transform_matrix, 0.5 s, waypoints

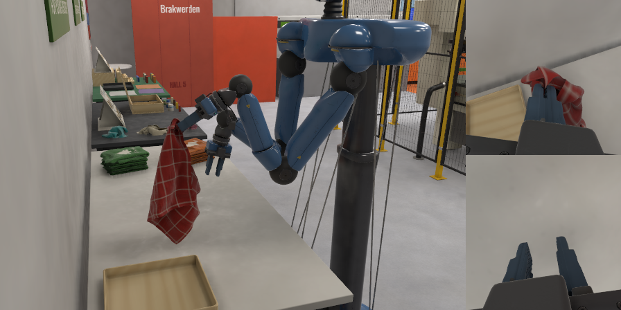R 436 -152 190, 26 0 -97, 97 0 26, 32. L 592 93 453, 81 -18 -56, -39 -88 -28, 2. Base. Camera 830 1440 800, -27 -91 -31, -96 29 0
right matrix: 0.003 0.966 0.259 0.436 1.000 -0.003 -0.001 -0.152 0.000 0.259 -0.966 0.190; gripper: 0.032
left matrix: 0.440 -0.386 0.811 0.592 -0.441 -0.879 -0.179 0.093 0.782 -0.279 -0.557 0.453; gripper: 0.002
base: 0.000 0.000 0.000

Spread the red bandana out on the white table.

left matrix: 0.299 -0.311 0.902 0.575 -0.353 -0.914 -0.198 0.086 0.887 -0.259 -0.383 0.530
